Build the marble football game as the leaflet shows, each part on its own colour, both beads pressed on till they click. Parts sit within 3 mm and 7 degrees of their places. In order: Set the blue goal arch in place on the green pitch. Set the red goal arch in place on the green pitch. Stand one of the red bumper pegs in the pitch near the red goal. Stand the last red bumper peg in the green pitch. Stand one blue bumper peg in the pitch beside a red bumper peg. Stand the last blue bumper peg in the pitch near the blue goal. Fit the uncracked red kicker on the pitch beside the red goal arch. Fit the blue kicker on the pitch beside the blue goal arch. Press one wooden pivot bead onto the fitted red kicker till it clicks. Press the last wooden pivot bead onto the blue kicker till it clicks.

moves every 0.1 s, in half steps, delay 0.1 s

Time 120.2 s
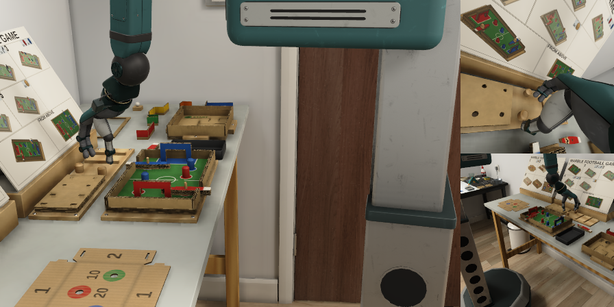C519 R424601546500600500423500564056t515511625i524582625m506582626e464463518

R522500493
R517500493t500512500i500488500m500489500
Rt501509498i500496499m500495498
R500500500t500503500i500498500m500498500
Rt500508498i500496499m500495499
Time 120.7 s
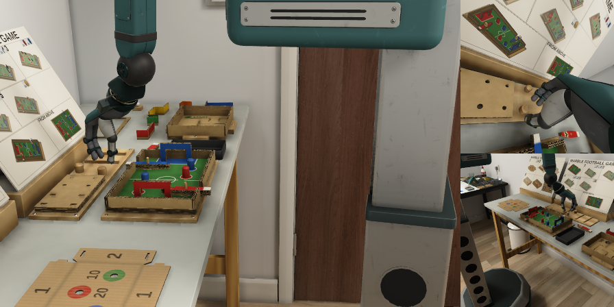C519 R427601545500600500423500564028t516526624i524569625m506569625e465462518

Rt500498500i500501500m500501500
Rt500498500i500500501m500501500
Ri500501501
hold
hold
R496510494500498500500
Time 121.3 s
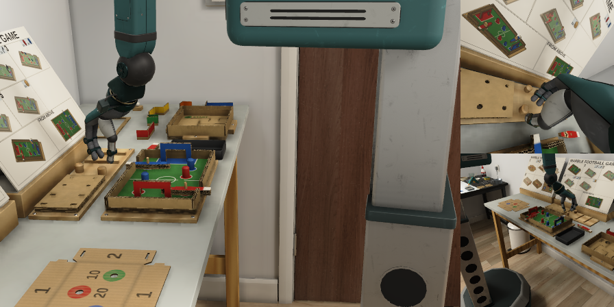C519 R427601545500600500423500564028t515525624i524568626m506569625e465462518

R490524488
R491530490500498500500
R497530497
R500518500
hold
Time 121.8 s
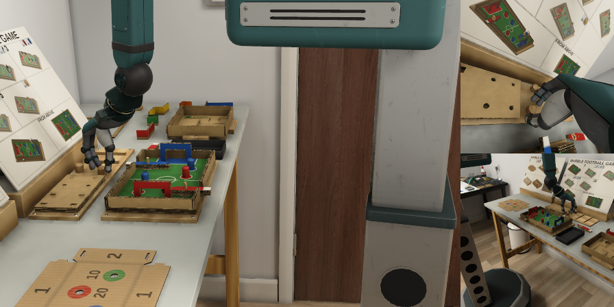C519 R426607543500600500422500563028t515525624i524568626m506569625e463468518

R500500500
hold
Rt500505500i500494500m500495500
hold
Rt500505500i500494500
Rt500504500i500493499m500495500
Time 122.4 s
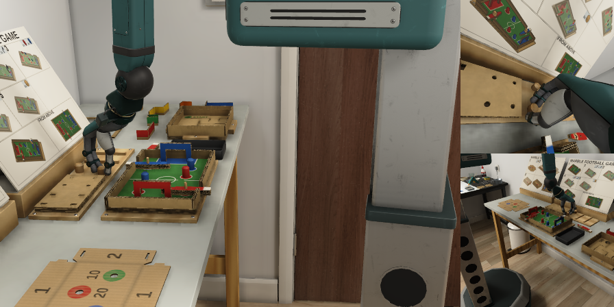C519 R426608543500600500422500563020t515529624i524563626m506565625e463469518

Rt500504500i500494499m500495500
Ri500494500
Rt500502500i500499500m500500499
Rt500507498i499498499m500498499
Rt501513496i499496498m500495498
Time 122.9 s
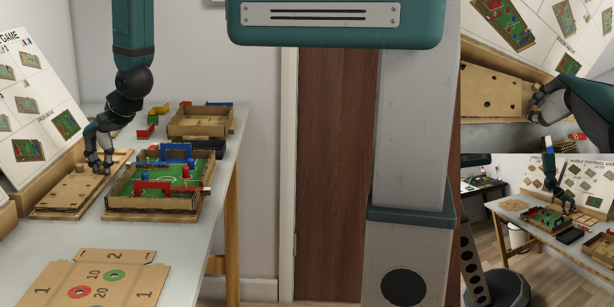C519 R426608543500600500422500563014t515531625i524558626m506562625e463468518

Rt501514495i499495497m500494497
Rt501514496i499493498m500492497
hold
Rt501512496
hold
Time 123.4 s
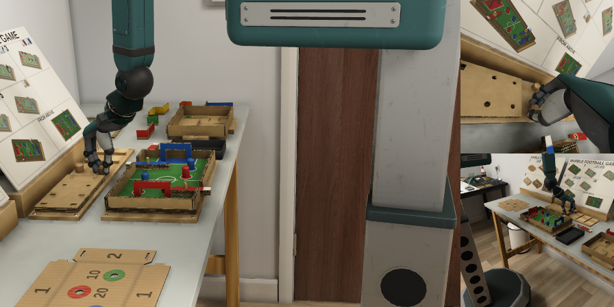C519 R426608543500600500422500563011t516534624i524557625m506561625e463468518

hold
R500482500
R501462498
R515444488
R532436476
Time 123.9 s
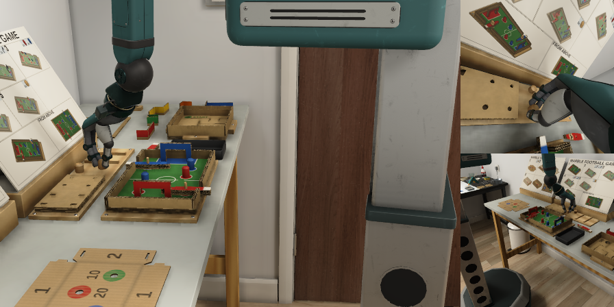C519 R426602543500600500422500563011t516533624i524557625m506561625e464465517

R557456459
R575484446500502500500
R584498439
R586502438500502500500
R588502438502502501500
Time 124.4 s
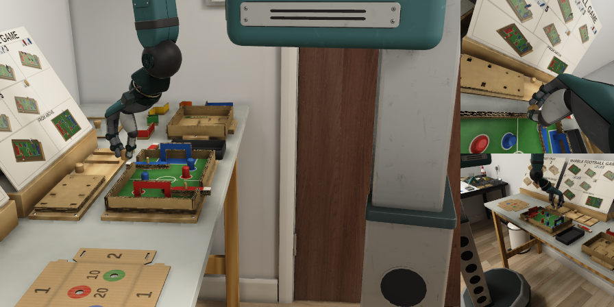C519 R444594530499600501423499564011t516533624i524557625m506561625e466454516

R588502438
R586502438500504500500
R584502439
R581504442500504500500
R570506449
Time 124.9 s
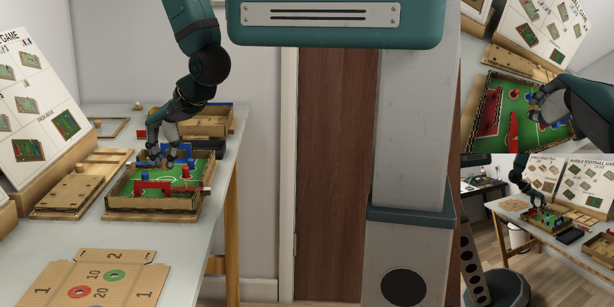C519 R467595513498600501425498566011t516534624i524557625m506561625e466460519

R546514468500502500500
R520520486
R506516496
hold
hold
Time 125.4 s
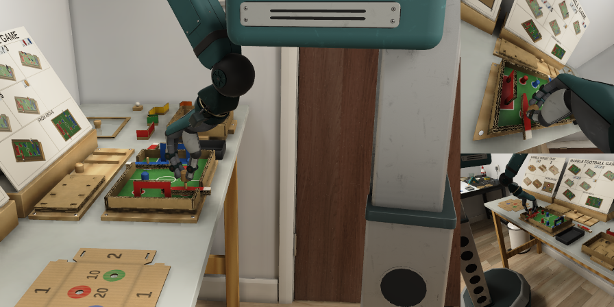C519 R475598507498600502426498567011t516533624i524557625m506561625e466470521

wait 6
R500502500
R497506501
R497508501
R500508500
R500506500
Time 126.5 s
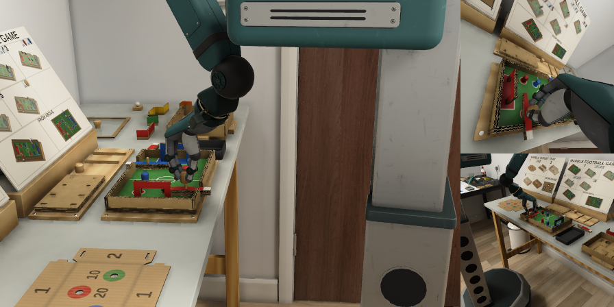C519 R475599508498600501426498567011t516533624i524557625m506561625e466471521

hold
hold
hold
R500506500t502519493i498491496m499488494
R500514500t503524490i497489495m499486493
R500516500t503525490i497488495m499485493
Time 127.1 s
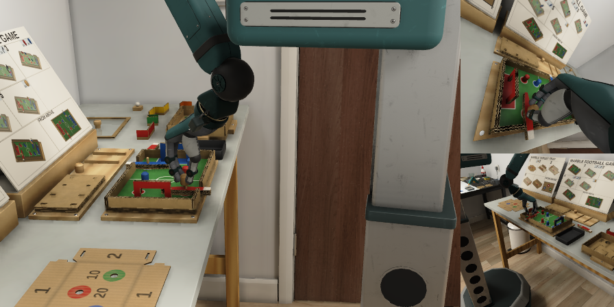C519 R475600508498600501426498567010t516534624i524557625m506561625e466473521

R500514500i498490496
R500512500t500524491
R502510501t497521492
hold
R502506501500500500500t495520492
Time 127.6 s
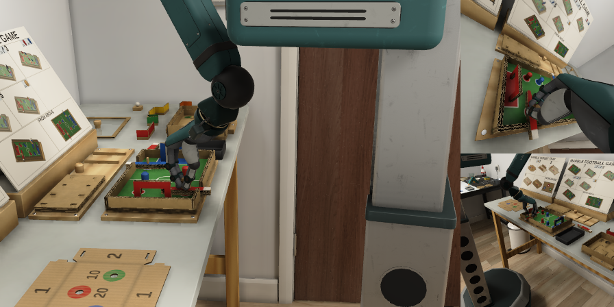C519 R475603507498600502426497567004t521538623i523554624m505560624e465476521

hold
hold
R502500501t494520491
R501494503
Rt493520491
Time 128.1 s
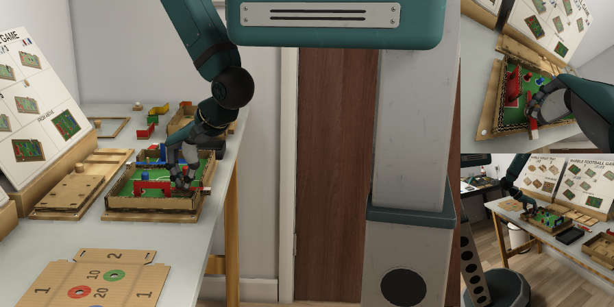C519 R475603507498600502425497567004t520537623i523554624m505560624e465476521

hold
hold
R502500501t491520491i498493497
hold
hold
hold
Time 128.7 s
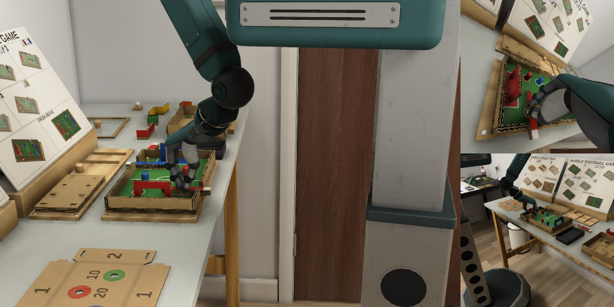C519 R475603507498600502426497567005t520537623i523554624m505560625e465476521

Rt495512495i499496498m500491496
Rt499502500i500499500m500498500
Rt500498500i500502500m500502500
Rt500497500i500504500m500504500
Rt498492500i501510500m500508500
Rt496490500i500512500m501509500
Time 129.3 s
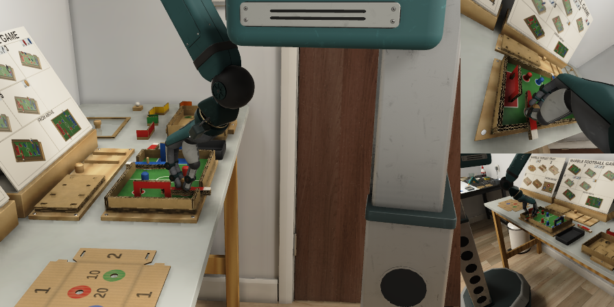C519 R475603508498600502426497567010t521534624i523557624m505562625e465476521

Rt495491501i500511501m501504501
Rt496496500i500505501m501501500
Rt498499500m501499500
Rt499500500
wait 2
R500482500t499489500i500510500m500510500
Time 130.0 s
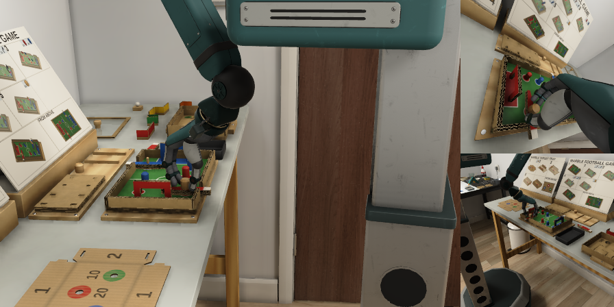C519 R475603508498600502426497567028t516525624i524569625m506568625e465476521

R497466503t499479500i500517500m500517500
R475462516t500483500
R450466531500498500500t500491500
R429478544498496499500t500499500
R417492553499494497500
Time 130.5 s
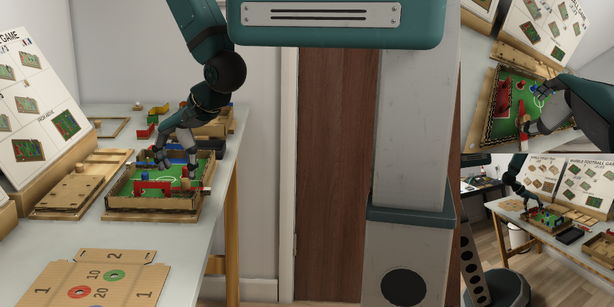C519 R470596511498600501425497566062t515508624i524585625m506584625e466464520

R412498555
R410498555500496500500
R410498555500496500500
R410498555500496500500
R410498555500496500500
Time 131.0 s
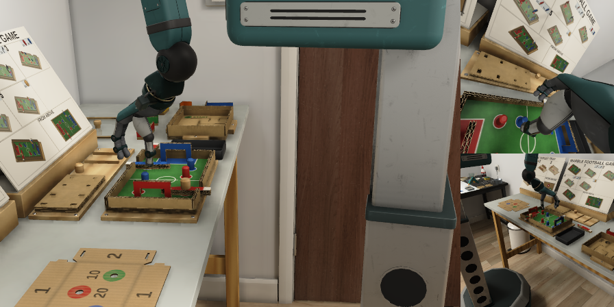C519 R446595526499600500422499563062t515508624i524585625m506585625e465455516

R413498553
R418506551500498500500
R429516544501498498500
R456524527500498500500
R484528509
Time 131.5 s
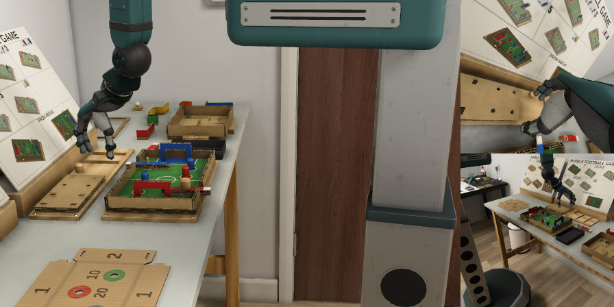C519 R424596539500600500420500561062t515508624i524585625m506585625e463457514

R497520501
hold
R500500500500500500500
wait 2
Rt502509500i497508500m498508500
Rt503521501i497506501m498517500
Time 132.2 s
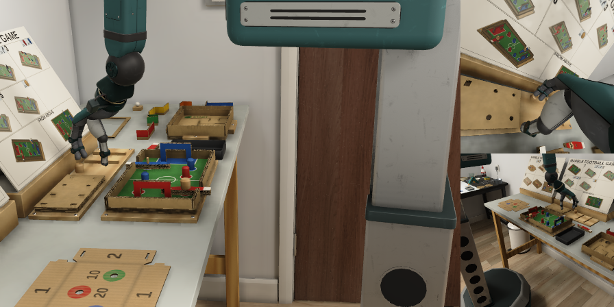C519 R422600541500600500420500561062t515508624i524585625m506585625e462462515

Rt502518501i498516497m498517499
Rt501518500i500515497m499518498
Rt502517498i501514497m500513498
Rt501513499m500510499
Ri500505499m500507500
